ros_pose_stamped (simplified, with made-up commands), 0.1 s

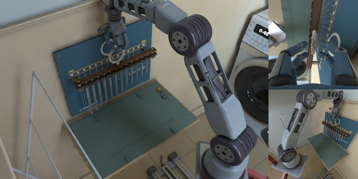R 780 -374 448, 1 -4 -100, 81 -59 3, 30, tips 18 -23 147, 18 23 147, -18 23 147, -18 -23 147. Base. Camera 505 582 1165, 14 -69 -71, -98 -19 -1
pose: {position: {x: 0.7800, y: -0.3737, z: 0.4479}, orientation: {x: 0.891, y: 0.454, z: -0.007, w: 0.019}}
gripper: {position: 0.0296}
thumb: {thumb_x: 0.0182, thumb_y: -0.0227, thumb_z: 0.1468}
index: {index_x: 0.0184, index_y: 0.0230, index_z: 0.1465}
middle: {middle_x: -0.0184, middle_y: 0.0228, middle_z: 0.1467}
ring: {ring_x: -0.0184, ring_y: -0.0227, ring_z: 0.1466}
base: {forward: 0.0000, left: 0.0000, turn_left: 0.000}

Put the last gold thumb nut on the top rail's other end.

pose: {position: {x: 0.7631, y: -0.3805, z: 0.4686}, orientation: {x: 0.891, y: 0.453, z: -0.008, w: 0.018}}
gripper: {position: 0.0301}
thumb: {thumb_x: 0.0182, thumb_y: -0.0234, thumb_z: 0.1462}
index: {index_x: 0.0184, index_y: 0.0233, index_z: 0.1466}
middle: {middle_x: -0.0184, middle_y: 0.0233, middle_z: 0.1465}
ring: {ring_x: -0.0184, ring_y: -0.0226, ring_z: 0.1466}
